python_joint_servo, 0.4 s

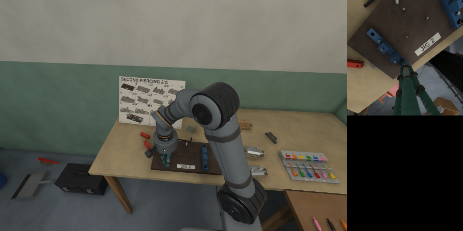R joints 1 -50 23 116 -13 48 36, 430 246 47, 1 0 -100, 2 -100 0, 10. Torso joints 667. Base. Camera 24 176 709, 75 7 -66, 9 -100 0
arm.servo_j([0.010, -0.878, 0.405, 2.016, -0.228, 0.834, 0.635])
arm.gripper.move(0.010)
torso.move(0.667)
base.move(0.000, 0.000, 0.000)

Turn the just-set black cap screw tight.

arm.servo_j([-0.060, -0.785, 0.387, 2.048, -0.226, 0.824, 1.431])
arm.gripper.move(0.000)
